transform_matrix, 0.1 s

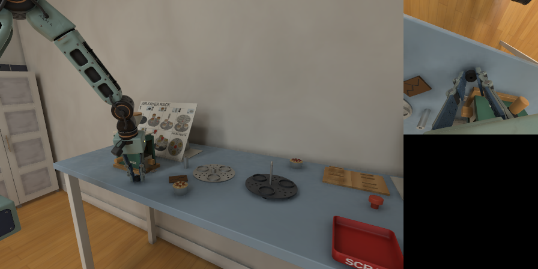R 459 -123 27, 22 13 -97, -52 86 0, 25. Base. Camera -81 -690 373, 86 45 -25, 46 -89 -2
matrix: -0.827 -0.515 0.224 0.459 -0.497 0.857 0.134 -0.123 -0.261 -0.001 -0.965 0.027; gripper: 0.025
base: 0.000 0.000 0.000

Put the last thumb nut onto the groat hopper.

matrix: -0.814 -0.537 0.220 0.458 -0.519 0.843 0.140 -0.121 -0.261 -0.001 -0.965 0.056; gripper: 0.015
